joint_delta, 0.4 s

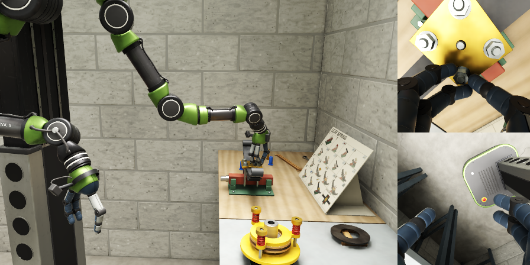R joints -12 -55 137 -27 -51 -136, 194 -233 1017, -1 1 -100, -94 35 1, 72, tips 0 -44 145, 12 45 147, -12 45 147. L joints 23 24 67 -21 -57 -145, 606 481 983, -2 -3 -100, 61 79 -3, 3, tips 0 14 144, 12 -17 147, -12 4 139. Torso joints 830. Base. Camera 648 -903 1435, -22 95 -23, 97 23 1

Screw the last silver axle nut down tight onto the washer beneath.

R497501500499498503464t500520500i500481500m500481500 L501498524504479489526t500510501i500495499m500469508 B500500500
